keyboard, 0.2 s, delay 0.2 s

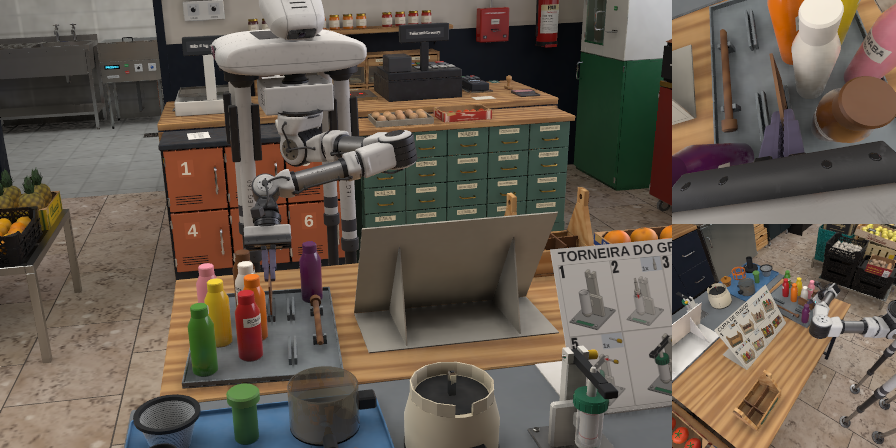R -184 688 1643, 5 76 -64, -100 0 -8, 3. Base. Camera 776, -1 33 95, 100 4 0

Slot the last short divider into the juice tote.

> d5 r42 w2 x3
